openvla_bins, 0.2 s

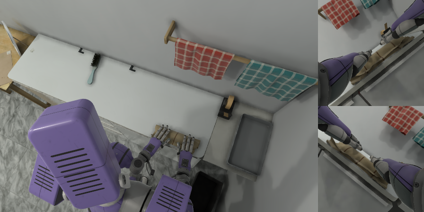R 143 264 1156, 18 -9 98, 17 -98 -12, 29, tips 56 104 74, 27 144 97, 4 153 102, -18 145 97. L 11 213 1186, 33 -4 94, -46 87 19, 29, tips 55 -104 74, 27 -143 97, 4 -153 102, -18 -144 98. Base. Camera 1965, -8 -36 -93

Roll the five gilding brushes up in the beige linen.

128 128 128 128 128 128 78 128 128 128 128 128 128 128 128 128 128 128 128 128 128 129 128 128 128 78 128 128 128 128 128 128 128 128 128 128 128 128 128 128 128
